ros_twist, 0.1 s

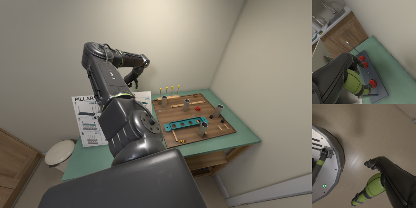R 122 -332 438, -71 23 -67, 61 -28 -74, 96, tips 15 -12 123, 21 106 124, 4 106 125, -13 107 122, -28 104 102. L 63 753 1002, 4 7 -100, 99 -13 3, 36, tips 15 -12 124, 15 -82 125, 7 -44 74, -10 -40 66, -21 -39 59. Base. Head 73 42. Camera 44 82 1425, 22 71 -67, 96 -29 0

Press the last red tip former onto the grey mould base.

right_twist: {linear: {x: 0.000, y: 0.000, z: 0.000}, angular: {x: 0.00, y: 0.00, z: 0.00}}
right_gripper: {position: 0.096}
right_thumb: {thumb_x: 0.000, thumb_y: 0.000, thumb_z: 0.000}
right_index: {index_x: 0.000, index_y: 0.000, index_z: 0.000}
right_middle: {middle_x: 0.000, middle_y: 0.000, middle_z: 0.000}
right_ring: {ring_x: 0.000, ring_y: 0.000, ring_z: 0.000}
right_little: {little_x: 0.000, little_y: 0.000, little_z: 0.000}
left_twist: {linear: {x: 0.164, y: 0.000, z: 0.087}, angular: {x: -0.13, y: -0.15, z: -0.93}}
left_gripper: {position: 0.036}
left_thumb: {thumb_x: 0.000, thumb_y: 0.000, thumb_z: 0.000}
left_index: {index_x: 0.000, index_y: 0.000, index_z: 0.000}
left_middle: {middle_x: 0.000, middle_y: 0.000, middle_z: 0.000}
left_ring: {ring_x: 0.000, ring_y: 0.000, ring_z: 0.000}
left_little: {little_x: 0.000, little_y: 0.000, little_z: 0.000}
cmd_vel: {linear: {x: 0.000, y: 0.000}, angular: {z: 0.00}}
head: {pan: 0.00, tilt: 0.00}
